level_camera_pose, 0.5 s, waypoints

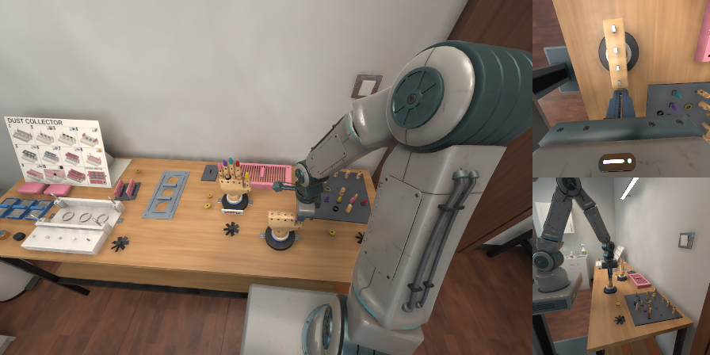R 117 631 385, -1 100 1, 8 -1 100, 3. Base. Camera 785, 0 75 66, 100 0 0
R529658346499600501508499600003 B500500500

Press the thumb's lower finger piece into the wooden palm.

R529658346499600501508499600000
